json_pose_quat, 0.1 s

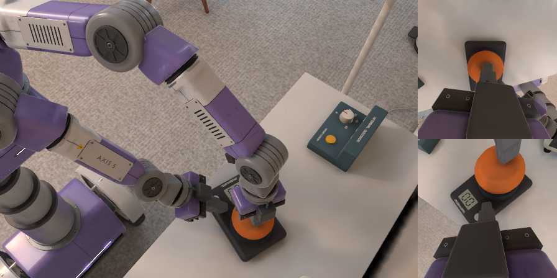R 527 285 52, 52 43 -74, 64 -77 0, 0. L 613 297 109, 12 -7 -99, -50 -87 0, 0. Camera 704 37 908, -32 38 -87, 77 63 -1
{"right": {"position": [0.527, 0.285, 0.052], "rotation": [0.123, -0.876, -0.319, -0.341], "gripper": 0.000}, "left": {"position": [0.613, 0.297, 0.109], "rotation": [0.019, 0.964, -0.257, 0.066], "gripper": 0.000}}

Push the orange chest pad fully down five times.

{"right": {"position": [0.527, 0.285, 0.045], "rotation": [0.122, -0.877, -0.319, -0.338]}, "left": {"position": [0.614, 0.298, 0.090]}}
